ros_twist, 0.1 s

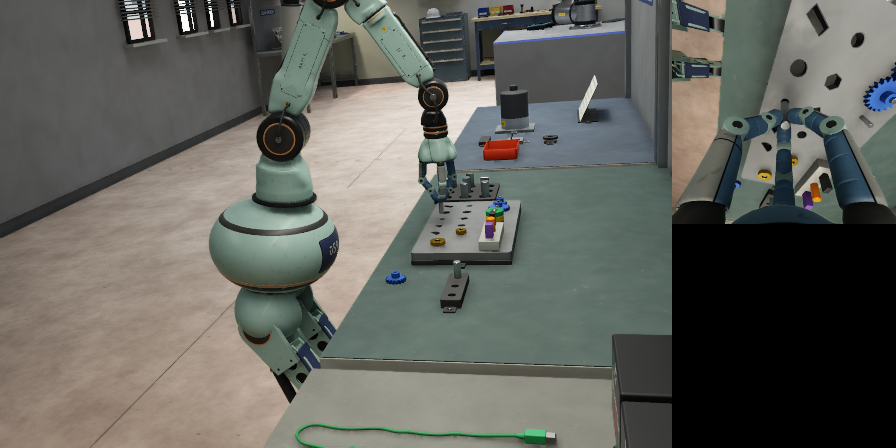R 348 45 70, -1 0 -100, 98 -19 -1, 6, tips 0 -10 147, 11 6 147, -10 6 147. Base. Camera 627 -1763 572, -28 92 -29, 96 26 -11

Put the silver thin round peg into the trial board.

twist: {linear: {x: 0.005, y: 0.000, z: -0.011}, angular: {x: 0.00, y: 0.00, z: 0.00}}
gripper: {position: 0.000}
thumb: {thumb_x: 0.000, thumb_y: 0.000, thumb_z: 0.000}
index: {index_x: 0.000, index_y: 0.000, index_z: 0.000}
middle: {middle_x: 0.000, middle_y: 0.000, middle_z: 0.000}
cmd_vel: {linear: {x: 0.000, y: 0.000}, angular: {z: 0.00}}
